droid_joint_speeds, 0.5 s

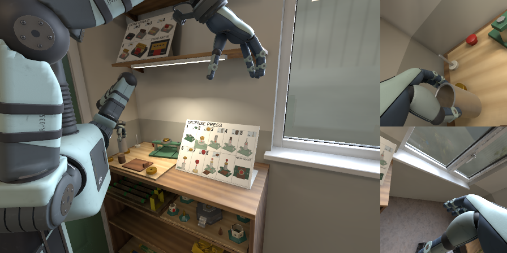R joints 170 11 34 62 73 -57 -51, 473 -207 511, 0 0 -100, 100 0 0, 81, tips 13 -10 103, 18 89 104, 3 90 105, -11 90 102. L joints 146 28 -108 127 -54 9 -8, 99 610 146, 0 -1 -100, -27 -96 0, 46, tips 13 -13 105, 21 -70 106, 4 -73 105, -8 -34 48. Torso joints 663. Base. Camera 297 -560 507, 21 94 -26, 97 -23 -5

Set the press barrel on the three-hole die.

[0.02, 0.01, 0.02, 0.03, 0.01, 0.02, 0.01, 0.00, 0.000, 0.000, 0.000, 0.000, 0.000, 0.000, 0.000, 0.000, 0.000, 0.000, 0.000, 0.000, -0.61, -0.87, 0.37, -0.25, 0.47, -0.81, 2.02, 0.64, 0.000, 0.000, 0.000, -0.001, -0.003, 0.000, 0.000, 0.004, 0.000, 0.000, -0.002, -0.001, 0.002, 0.000, 0.000, 0.000]
